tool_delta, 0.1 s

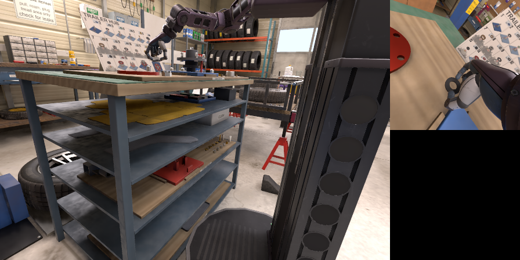R -169 -34 848, 0 100 0, -97 0 23, 20, tips 14 16 91, 14 61 92, 6 37 55, -8 33 50, -17 34 44. Base. Camera 891, 2 30 95, 100 -5 0

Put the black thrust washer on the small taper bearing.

R481479455500500498485t500503499i501495498m500501499r500501499l500500499 B500500500
